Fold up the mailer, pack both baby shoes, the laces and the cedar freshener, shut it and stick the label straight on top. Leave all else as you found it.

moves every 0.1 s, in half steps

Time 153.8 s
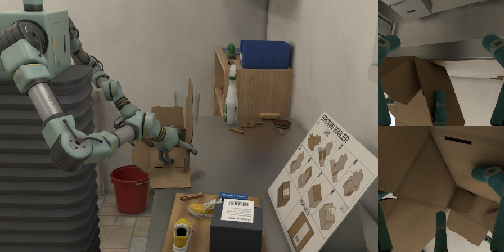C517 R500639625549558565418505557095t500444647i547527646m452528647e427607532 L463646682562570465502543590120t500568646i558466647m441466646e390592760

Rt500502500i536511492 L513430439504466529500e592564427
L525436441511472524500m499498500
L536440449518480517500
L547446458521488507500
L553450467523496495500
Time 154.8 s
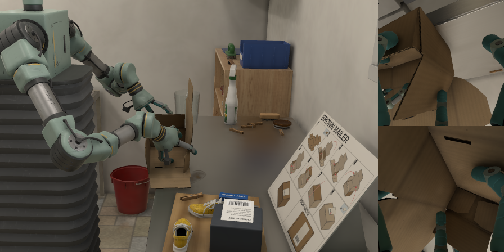C517 R500639625549558565418505557094t500445646i547527646m452528647e427607532 L477629666553585493491514599123t500568646i563467646m440468647e424604734

L532508458519512547500i493497501
L528516464512506554500i492497501m501496500
Rt500500501 L524520471507502560500i491497501
L519518481505500549500
L512510490503498533500i491498502
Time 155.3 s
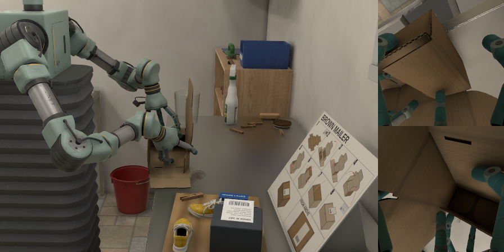C517 R500639625549558565418505557094t500444647i547527646m452528647e427607532 L481632661523597497494504600123t500568646i562465646m441465647e442596724

Rt500501500 Li491498502m501499500
L502502498i491498501m501500500
Li491498501
Ri535510493
Lm501501500
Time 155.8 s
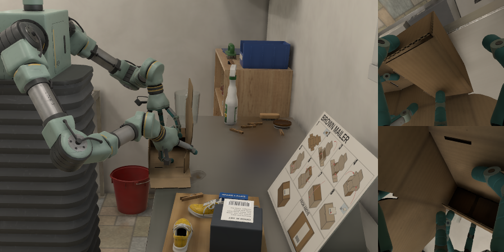C517 R500639625549558565418505557094t500444647i547527646m452528647e427607532 L481633660517599498494503600121t500568646i559465647m441464646e444594723

L502504498499498504500t500495500i497499500m505504500
Rt500502500 L504514501500498514500t500488500i500500499m511507500
L506526503500498524500i501500500m511507501
Ri536511492 L505536505502498529500t500492500m512507500
L503540505500498526500t500496501m512507501
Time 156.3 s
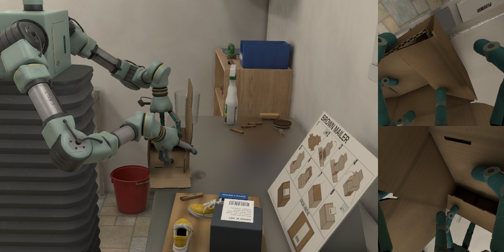C517 R500639625549558565418505557094t500445647i547527647m452528647e427607532 L482636660506600498493502600109t500557646i563465646m449470646e445594722

L500540502t500497501m511507501
L500536502t500496500i498500500m511507500e488524484
L498528502t500496500i498500501m510507500e488524486
Rt500501500 L499522504t500496500m510507500
Rt500501499 L499516504t500496500m510507500
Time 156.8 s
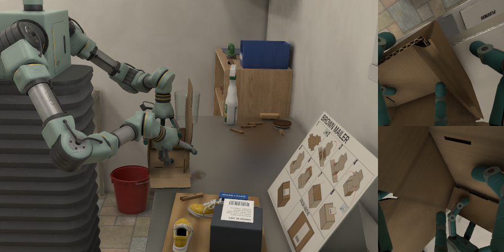C517 R500639625549558565418505557094t500445647i547527647m452528647e427607532 L481642660500600497493503600097t500551647i564464646m461477647e444597719

Lt500496500m510507500
Ri537511491 Lt500496500i497501501m510507500
Lt500496500m505504500
L501504504t500489500m505504500
Lt500489500m505504499
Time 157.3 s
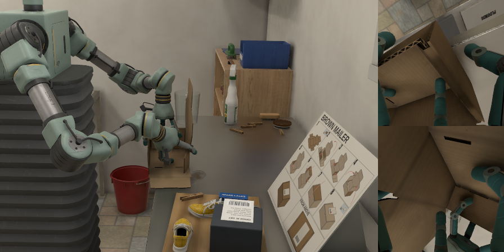C517 R500639625549558565418505557093t500445646i547527647m452528647e427607532 L481643660500600497493503600086t500542647i565464646m469481647e443598719

Lt500488500
Rt500500501 Lt500498499i492504502m506505498
Lt500492497i478511503m516511494
Rt500500501 Lt500484493i464519501m527517486
Lt500478491i459522497m530519482
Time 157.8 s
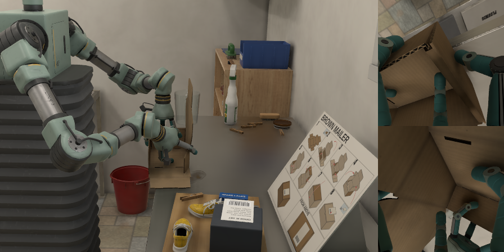C517 R500639625549558565418505557094t500444647i547527647m452528647e427607532 L481643660499600497493503600055t500528644i554470647m487491640e443598719

Lt500484493i463520496m520514487
Rt500501500i538511491 Lt500478491i461522491m511510495
Lt500477491m503509501
L501502510i462522490m501509501
L496502512504496499500i463523490m499510500
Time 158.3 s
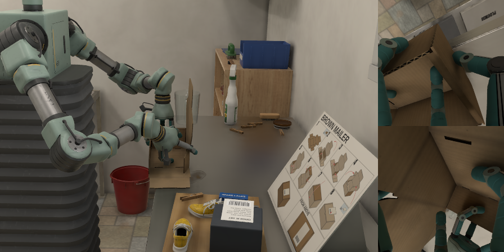C517 R500639625549558565418505557094t500444647i547527647m452528647e426607532 L481643660499600497493502600045t500526644i551473647m499492638e443598719

L494504515t500478490i463522491m499512499
Rt500502499i538511490 L491504517i465521491m500514497
L489504517504498499500i467519492m501517495
L488502514t501476489i465519490m506522492
Rt500501500 L488502512t501476488i467517490m507524490
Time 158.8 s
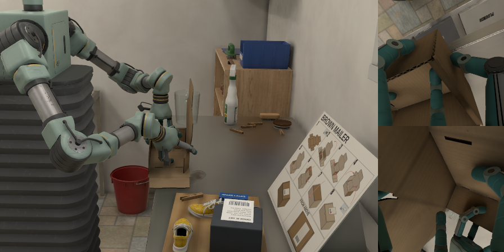C517 R500639625549558565418505557094t500445646i547527647m452528647e426607532 L479643661500600499493501600040t500522644i544479647m496488641e443597721

Ri539511490 L486502512t501475488i468516490m509526489
R492518497495500495500 L486502510t501475487i470514491m508528488
L484502510
L486500510i471513492m508530487
L491496509
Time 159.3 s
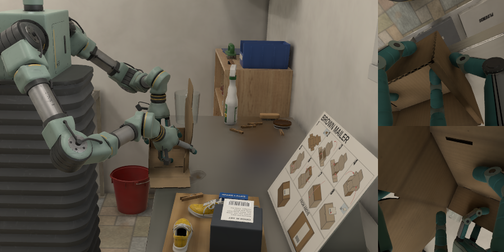C517 R500638625549558565418505557094t500445646i547529646m452528647e426607532 L477642662501600499493501600038t500521644i542479646m495487642e442597722

R495520495t500500501 L495494509t501475486i472512492m507532486
Ri538509490 L497490510
L499488510t501474485i473511492m508533484
Ri538508490 L499486508
L501492508
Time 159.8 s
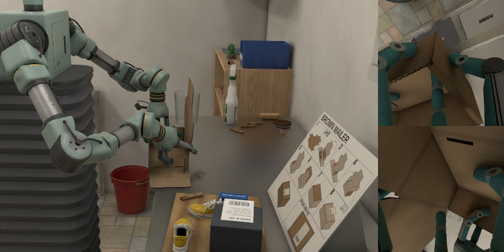C517 R500638625549558565418505557095t500444647i547530646m452528647e426607532 L476641662500600499494501600034t500519644i540478647m494491643e443596723

Ri538507491 L501498508
Lt501477487i474513492m509525486
Ri538506491 Lt501479487i474515492m508519488
Rt500501500
Rt500501499
Ri538505491 Lt501478487i475516492
hold
Ri538505491 Lt500487493i486509497m505510494
Ri538504491 Lt500499500i498500500m500501500
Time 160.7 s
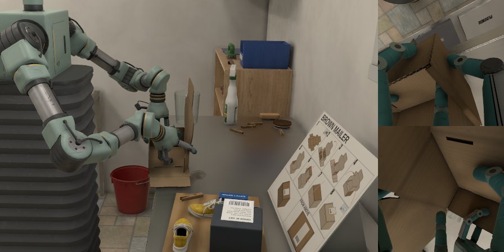C517 R499638625549558565418505557095t500445646i548529646m452528647e426607532 L476642662500600500493500600030t500517643i539478646m494498642e443596723

Lt500501500i501499500m499499500
L502494502t500503500i502498500m498499500
L502496500500498500500t500504500i503498500m497500500
Ri538504491 Lt500511501i505496500m489496501
Lt500521502i511491499m469484502
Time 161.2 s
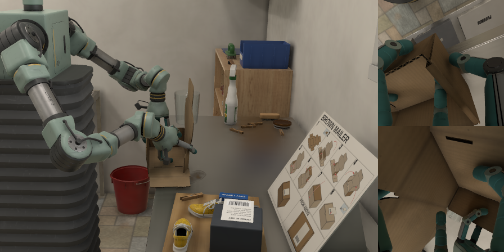C517 R499638625549558565418505557095t500444646i548528646m452528647e426607532 L476641663500600500492500600042t500523644i546476647m490494643e443596723

Lt500528503i519486499m455476501
Lt500523502i518487499m468482502
Rt500502501i537504491 Li507496500m485491501
Li497502500m499498501
Li492505501
